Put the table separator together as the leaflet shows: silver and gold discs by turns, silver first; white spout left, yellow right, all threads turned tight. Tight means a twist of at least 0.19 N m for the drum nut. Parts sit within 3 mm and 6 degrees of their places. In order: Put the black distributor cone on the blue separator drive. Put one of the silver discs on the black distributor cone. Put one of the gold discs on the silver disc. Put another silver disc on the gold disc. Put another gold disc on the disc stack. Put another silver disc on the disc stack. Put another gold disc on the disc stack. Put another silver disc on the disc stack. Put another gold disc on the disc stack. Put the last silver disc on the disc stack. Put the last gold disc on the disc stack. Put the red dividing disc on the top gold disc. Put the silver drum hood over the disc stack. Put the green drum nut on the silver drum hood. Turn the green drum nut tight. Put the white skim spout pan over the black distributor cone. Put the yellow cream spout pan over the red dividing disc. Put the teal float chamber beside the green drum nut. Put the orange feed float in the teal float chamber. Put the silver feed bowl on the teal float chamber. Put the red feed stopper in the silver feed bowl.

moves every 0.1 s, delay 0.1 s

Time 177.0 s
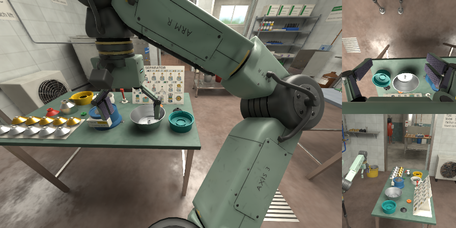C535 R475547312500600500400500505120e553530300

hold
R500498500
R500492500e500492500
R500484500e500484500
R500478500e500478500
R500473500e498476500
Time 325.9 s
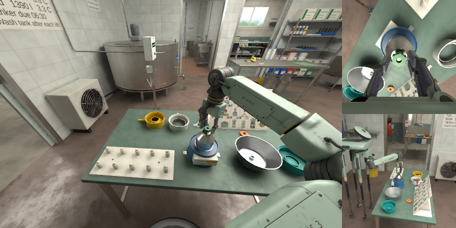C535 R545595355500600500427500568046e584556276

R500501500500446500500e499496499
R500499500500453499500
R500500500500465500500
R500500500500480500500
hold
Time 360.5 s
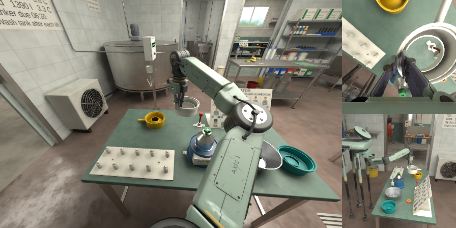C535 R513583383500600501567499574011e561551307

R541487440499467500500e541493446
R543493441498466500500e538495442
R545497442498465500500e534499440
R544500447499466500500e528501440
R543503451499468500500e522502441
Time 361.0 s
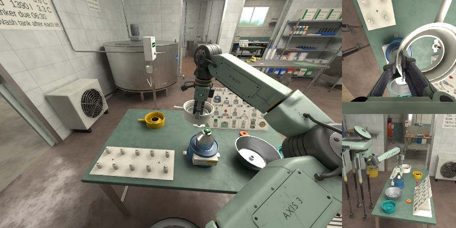C535 R533578355500600501519499598011e578549283

R535504462499474500500e515501450
R525504473499481500500e510505466
R513503486500489500500e505504483
hold
R501500500
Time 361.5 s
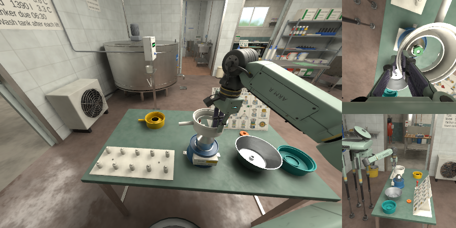C535 R549580338500600500477500597011e585550261

hold
R501502500
R500511500501501500500
R500522500501502500500e502502491
R501530500e502500487
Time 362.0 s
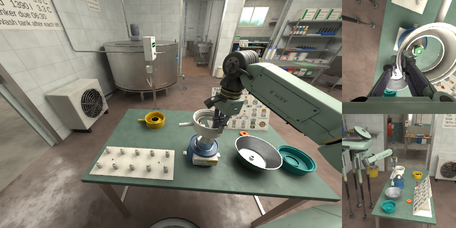C535 R549583338500600501478500598011e586551260

R501535499e503505490
R500539499e506515494
R499542500e507519496
R500539500
R500531500
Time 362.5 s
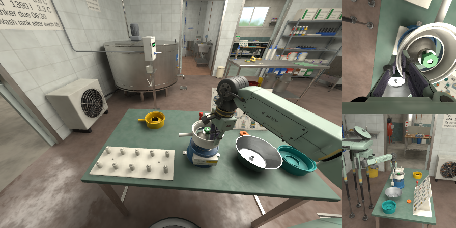C535 R549603337500600500479500598011e588557257

R500521500
R500514500
R500506500
hold
hold
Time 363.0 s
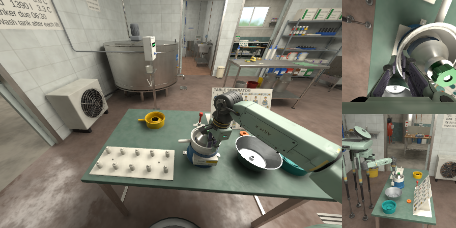C535 R549611338500600501479498598011e589561256

R500501500499500500515
hold
hold
R500499500500500500500
R500497500
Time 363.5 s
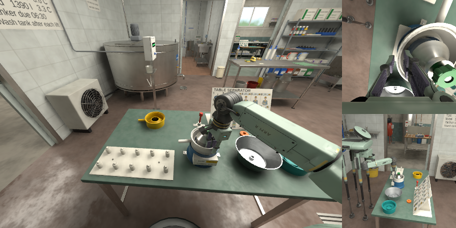C535 R549611338500600501479499598027e589561257

R500486500
R500473501
R496460504
R490453509
R480457519
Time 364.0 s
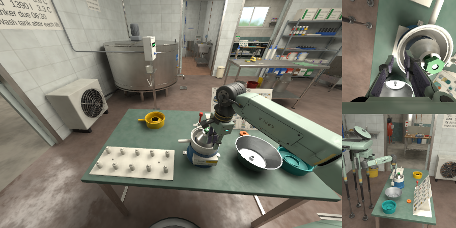C535 R548598339500600501479499598027e587553259

R470466527
R463482534
R461494537
R460503538
R460509537
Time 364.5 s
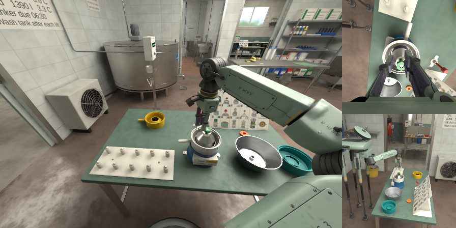C535 R531587354500600500479500598027e577545282

R461514536
R461517537
R461519536
R461521537
R462522536
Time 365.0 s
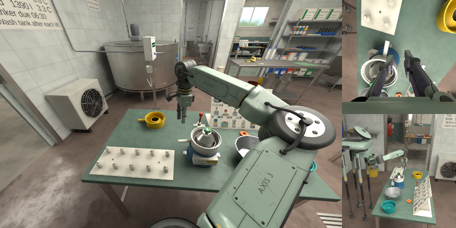C535 R510594373500600500479500598027e562548304

R463522536
R462523536500500500500
R462523536
R463523535
R463524535
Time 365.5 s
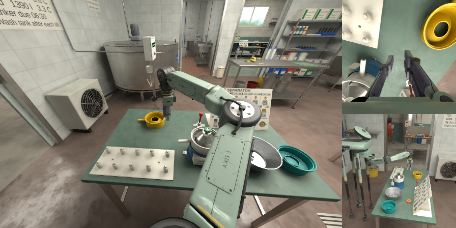C535 R490605391500600499479501598027e543555322

R464525534
R467525532
R474523525
R483518517
R492511509
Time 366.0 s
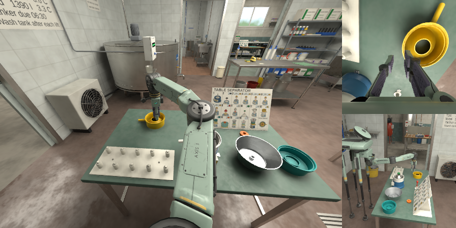C536 R474617406500600499479501598027e522563332

hold
R500501501
hold
R500502500
R501510500
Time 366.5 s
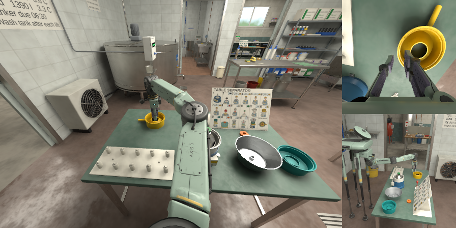C535 R472619408500600500479500598027e521564332

R501520500
R500526501
R500527500
R500525500
R501519500
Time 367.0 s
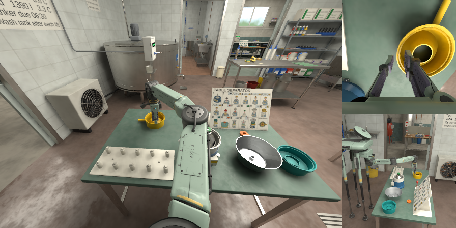C535 R472630408500600500479500598027e523570333

R500510500
R500504500
hold
hold
R500500500500500500473
hold
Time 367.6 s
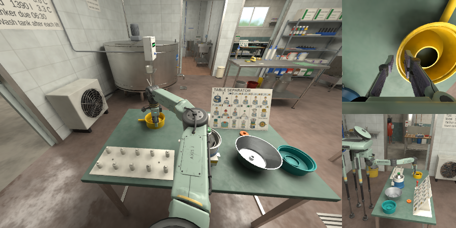C535 R472634408500600500479500598026e523571333

hold
hold
hold
hold
hold
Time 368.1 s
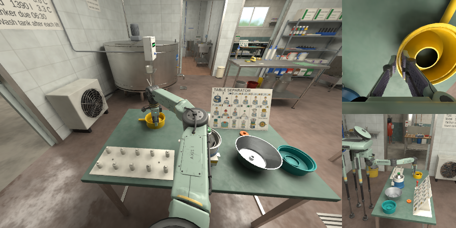C535 R472634408500600500479500598012e523571333

hold
R500493498500501500500
R501481496500504500500
R503469490500511500500
R505464482500522500500
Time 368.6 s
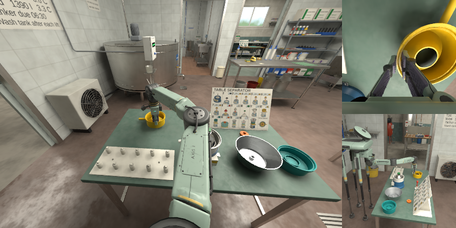C536 R473627406500600500486500599011e525567332

R508465476500530500500
R509468475500533500500
R510470476499534501500
R510473479499534501500e517476485
R512474481499534500500
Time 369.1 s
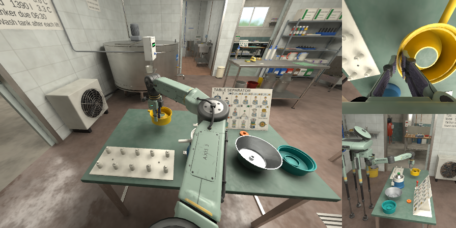C535 R478611394500600500542500591011e536555325

R513474484500534500500
R514475486500534500500e515491489
R516476488500535500500e515494489
R518478490500534500500e513490488
R520477490500534500500e514494489
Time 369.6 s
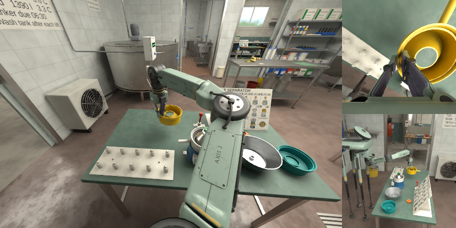C536 R486598387500600500587500548011e544547318

R522477491500533500500e514495489
R525479493500534500500
R527478493500534500500
R529478493500534500500e514494487
R532479493499533499500e514498488
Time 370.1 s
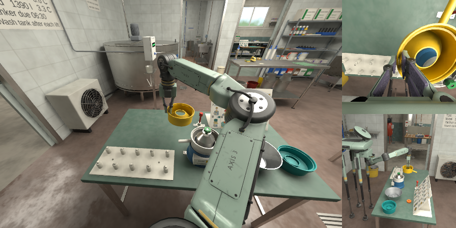C535 R499586383499600501599501489011e551543311

R534481493499533499500
R536482491500534499500
R539482490500534500500e516493480
R542484489500534500500e519500481
R543487488500533500500e518498480
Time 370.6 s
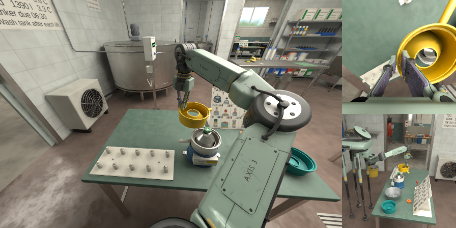C535 R518577378499600500575501433011e560540302

R544491486499533499500
R545496484499533499500
R537504486500527499500
R527513490500518500500
R514515494499509500500
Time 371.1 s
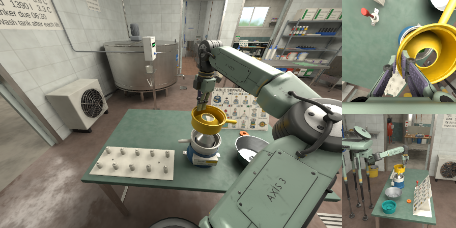C535 R539577372500600501533501406011e569539289

hold
R500501500500501499500
hold
hold
R501509501498499500500
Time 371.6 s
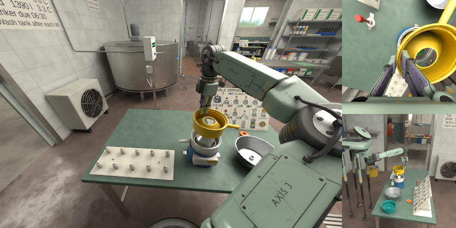C535 R540580371500600500530500404011e570539288

R501519501
R500526501
R500528500499499499500
R500526500
R500525500
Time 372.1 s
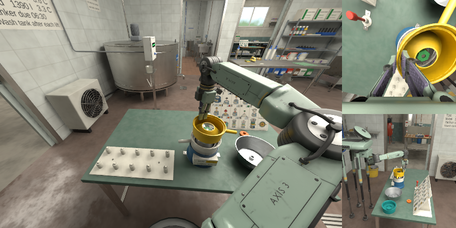C535 R540592372501600498531498405011e572544289

R500518500
R500512500
R500505500
R500502500
hold
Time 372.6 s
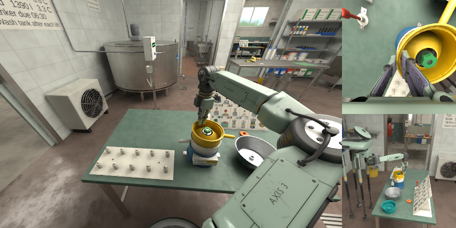C535 R540598372501600498531498405011e573546289

R500500500
R500500500501500501524
hold
hold
hold
hold
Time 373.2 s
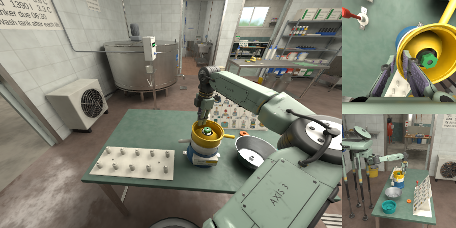C535 R540598372500600499531499405027e573547289

hold
R500498500
R500489500
R500479500
R500475500
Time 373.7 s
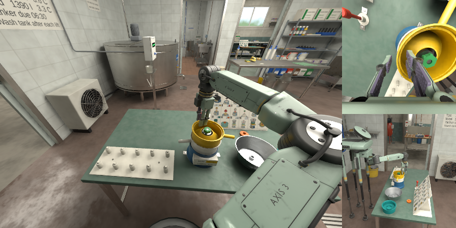C535 R540596372500600499531499405036e573546289

R500478500
R500487500
R500495500
R500500500
hold
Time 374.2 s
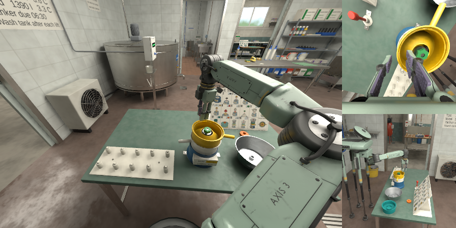C535 R540588372500600499531499405036e571542289

hold
B501498500
B503493500
B505487500
B507481500
B509476500
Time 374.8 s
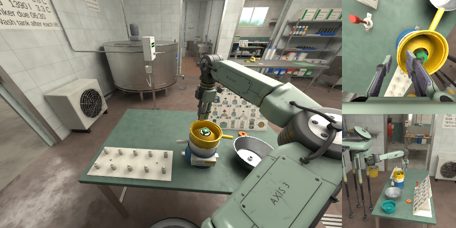C535 R540588372500600499531499405036e571542289

B510472500
B512468499
B513464499
B515460500
B515458500
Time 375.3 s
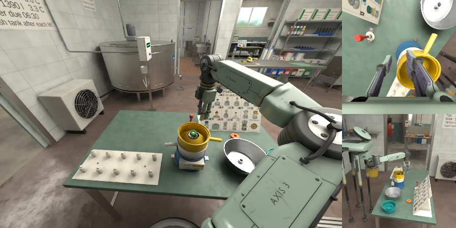C535 R540588372500600499531499405036e571542289

B516457500
B516457499
B517455500
B516456500
B516456500
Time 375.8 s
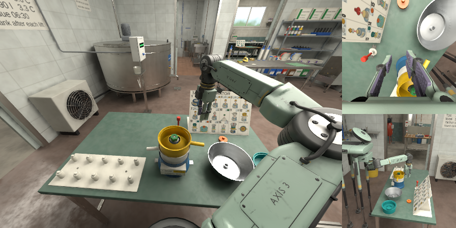C535 R540588372500600499531499405036e568542288

B515460499
B514462499
B512466500
B511469500
B510473500
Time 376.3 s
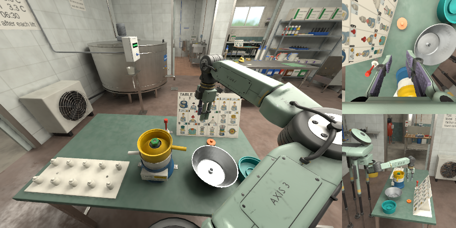C535 R540588372500600499531499405036e571542289

B509477499
B507483500
B504488500
B502493500
hold
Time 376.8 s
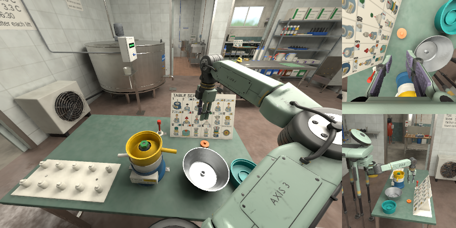C536 R540588372500600499531499405036e571542289

hold
hold
hold
hold
R506504494500492500500
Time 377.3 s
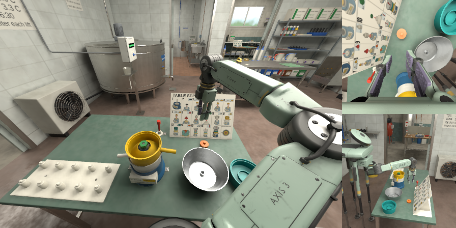C535 R540588372500600499531499405036e571542289

R512509487500482500500
R519514480500474500500
R522516477500469500500
R523517475500466500500
R523517475500466501500
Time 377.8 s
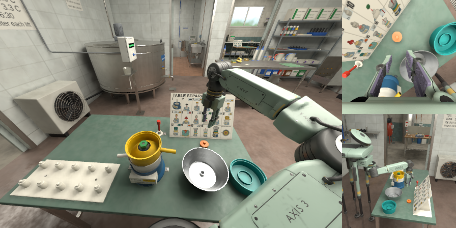C535 R549594362501600499571499429036e580549279

R523518475500466501500
R523517475500466500500
R524517474500465500500
R524517474500465500500
R524518475499465500500e509513470
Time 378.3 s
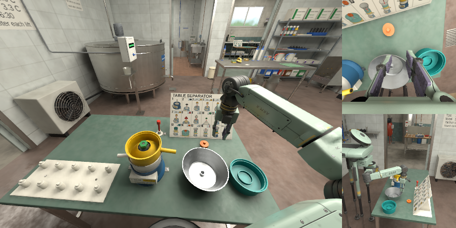C535 R562604349500600500599500484036e588560263

R523517476499466500500e506506470
R524517475500465500500e505507470
R524518474500465500500e506515469
R523518475500466500500
R523517475500465500500
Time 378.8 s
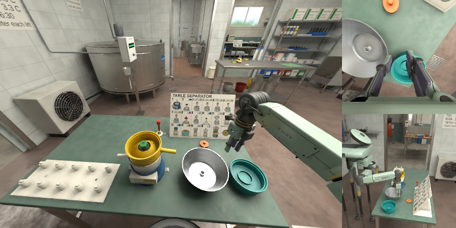C535 R574613336500600501590500545036e591566248

R524517474499465500500
R524517474499465500500
R523517475500466500500
R522516477500468500500
R518513481500474500500
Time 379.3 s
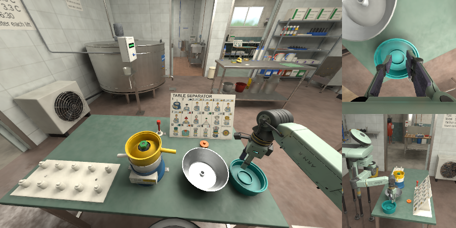C535 R586621324500600501552500585036e592574236

R513510486499480500500
R506505493499489499500
R502502497
hold
hold
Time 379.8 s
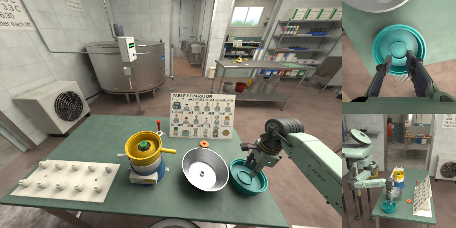C535 R590625319500600500530500595036e591577230

R500504501500500500540
R500507501500500500540
R500509500501500500540
R499509500501501500539
R499510500
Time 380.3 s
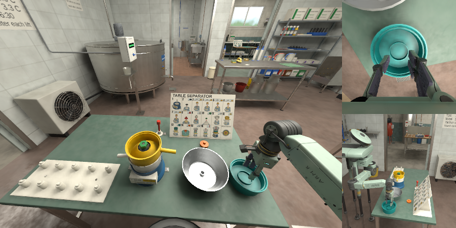C535 R590627319500600500530500595051e591579230

R500511500
R500515500
R500520500
R500523500
R500523500
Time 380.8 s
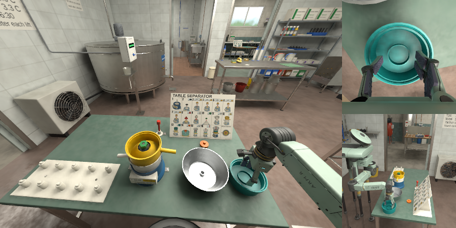C535 R590637319500600500531500595078e591584229

R501514500
R500506500
hold
hold
R500500500500500500476
hold
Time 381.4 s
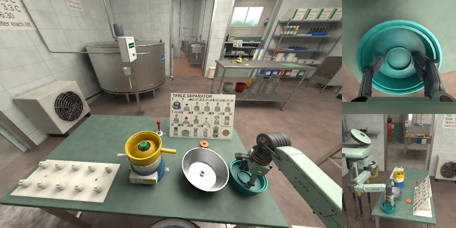C535 R590641319500600500531500595078e591585229

hold
hold
hold
hold
hold
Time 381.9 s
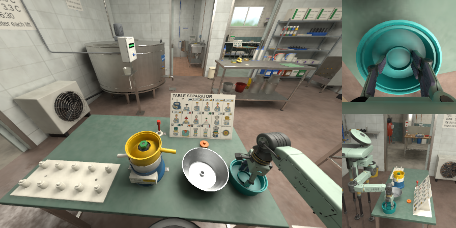C535 R590641319500600500531500595062e591585229

hold
R500497500500500500490
R500486500
R499472500
R496459501
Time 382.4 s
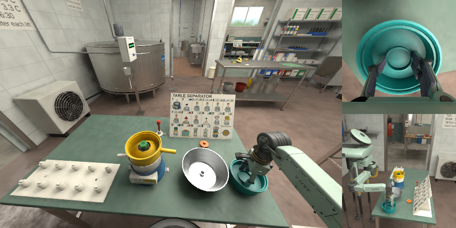C536 R590637319500600500531500595061e591582229

R492450501e499467503
R486448502e497458503
R479450502499499500500
R472452503e494460507
R466457504500499501500e491458507
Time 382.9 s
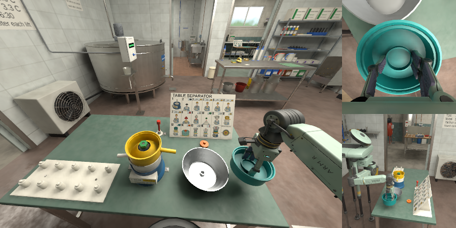C535 R583612320501600500531500595061e589563231

R460462505500499501500e491462509
R456466506
R454473506500499501500
R450476506e498489521
R448480506500499500500
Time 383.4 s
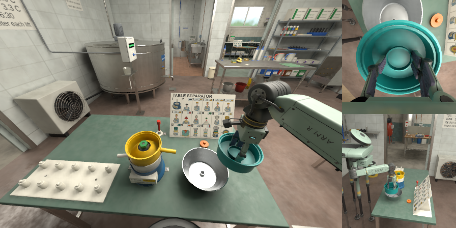C535 R561594322500600500529500596061e586549238

R448484506500499500500
R448487506500498501500e499496534
R447489506e499498537
R446492507500499501500e496496541
R445493507500499500500e490489540
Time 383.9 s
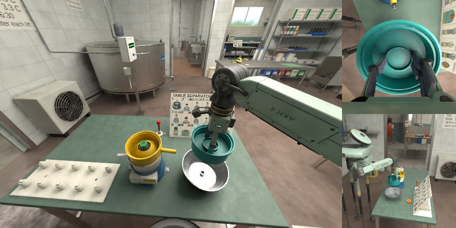C535 R536587325500600500527500596061e585546251

R444495507e487487541
R446497507500499501500e486494545
R446498506500499501500e484498548
R445500507500498501500e481503553
R445500507e476500552
